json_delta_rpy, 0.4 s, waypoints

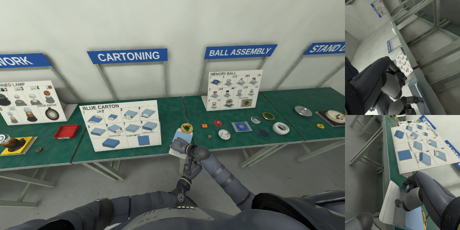R 428 -62 23, 38 4 -92, 48 85 24, 22, tips 16 21 125, 15 73 125, 7 43 74, -10 40 66, -22 39 59. L 364 -148 31, 99 -2 -13, 1 100 -5, 0, tips 21 -44 80, 18 -46 124, 6 -43 75, -10 -40 66, -22 -39 60. Base. Head -6 50. Camera 126 -8 713, 64 -7 -77, -10 -99 0

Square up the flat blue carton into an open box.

{"right": {"position": {"x": -3.2, "y": 0.3, "z": 31.8}, "rotation": {"roll": 0.0, "pitch": 0.2, "yaw": -0.1}, "grip": 0.00, "thumb": {"thumb_x": 1.2, "thumb_y": 26.0, "thumb_z": -8.2}, "index": {"index_x": 3.0, "index_y": -25.3, "index_z": -8.0}, "middle": {"middle_x": 0.0, "middle_y": 0.0, "middle_z": -3.0}, "ring": {"ring_x": 0.0, "ring_y": 0.0, "ring_z": -3.0}, "little": {"little_x": 1.0, "little_y": 0.0, "little_z": -2.0}}, "left": {"position": {"x": -8.7, "y": 0.1, "z": 0.3}, "rotation": {"roll": 0.0, "pitch": -0.1, "yaw": 0.1}, "thumb": {"thumb_x": 0.6, "thumb_y": -1.2, "thumb_z": 0.2}, "index": {"index_x": -0.4, "index_y": -2.2, "index_z": 0.4}, "middle": {"middle_x": -0.1, "middle_y": 0.1, "middle_z": 0.3}, "ring": {"ring_x": 0.2, "ring_y": 0.1, "ring_z": 0.8}, "little": {"little_x": 0.0, "little_y": 0.0, "little_z": -0.1}}}
